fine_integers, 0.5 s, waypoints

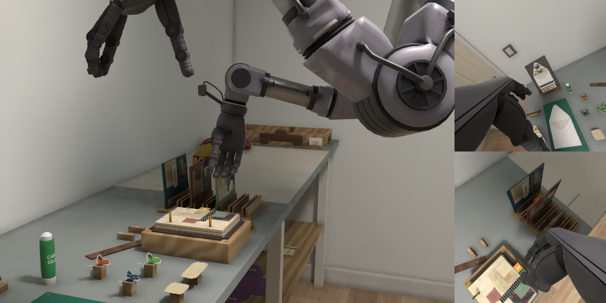R 465 -271 151, 22 65 -73, 3 -75 -66, 21, tips 15 29 124, 22 65 125, 5 64 126, -12 65 121, -32 65 109. L 527 210 393, 0 -1 -100, -100 0 0, 96, tips 15 12 123, 26 -105 124, 5 -106 125, -16 -106 122, -40 -102 103. Base. Camera 387 899 407, 4 -98 -18, -100 -4 1
46545,-27097,15147,-24074,650,-2888,2072,1506,2873,12441,2204,6456,12497,500,6433,12564,-1237,6481,12114,-3193,6548,10947,52666,21000,39343,22245,-22137,75,9600,1502,1197,12309,2592,-10541,12444,500,-10617,12530,-1612,-10641,12165,-3973,-10203,10318,0,0,0

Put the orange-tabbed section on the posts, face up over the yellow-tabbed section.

48167,-34040,18649,-24961,-7145,-3610,2028,1543,2878,12399,2218,6452,12494,500,6426,12566,-1265,6485,12112,-3208,6561,10950,52666,20982,39344,22248,-22141,75,9600,1500,1194,12310,2592,-10540,12445,500,-10616,12531,-1612,-10641,12165,-3972,-10203,10318,9,-15,-1
